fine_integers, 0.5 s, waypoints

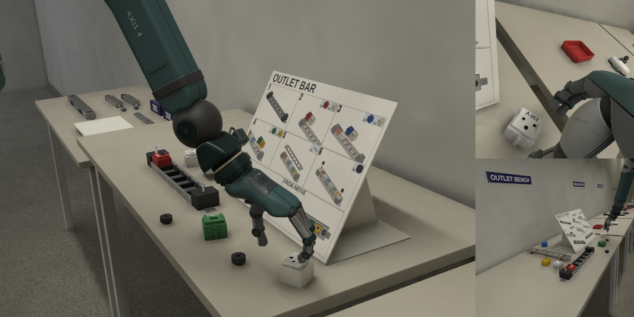R 474 -479 923, 16 8 -98, 42 -91 -1, 64, tips 15 8 124, 24 86 126, 6 86 125. Base. Camera 61 -1153 1343, 43 84 -32, 88 -47 -6
47414,-47942,92292,-30120,-6680,-2729,6357,1509,766,12412,2381,8627,12560,626,8618,12545,0,0,0

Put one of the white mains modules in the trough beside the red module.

49823,-47538,88163,-30036,-7068,-2835,6405,1522,731,12412,2379,8647,12560,623,8636,12547,4,0,0
